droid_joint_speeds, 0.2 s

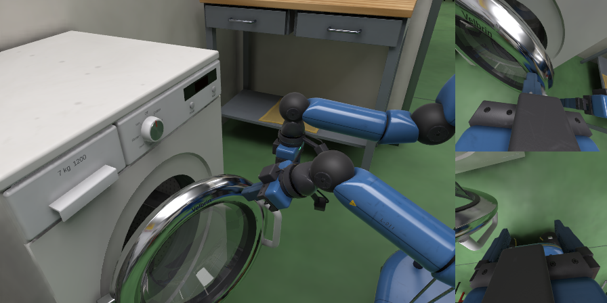R joints -15 21 79 0 -100 15, 544 -90 512, 0 0 -100, 0 -100 0, 94. L joints -12 -5 114 -3 -58 19, 566 124 610, 77 -12 -62, 2 -98 20, 0. Torso joints 382. Camera 322 655 1118, 41 -72 -56, -88 -47 -3

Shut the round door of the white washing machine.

[0.00, 0.00, 0.00, 0.00, 0.00, 0.00, 0.00, -0.23, 0.33, -0.58, -0.50, 0.58, 0.57, 1.00, 0.000]
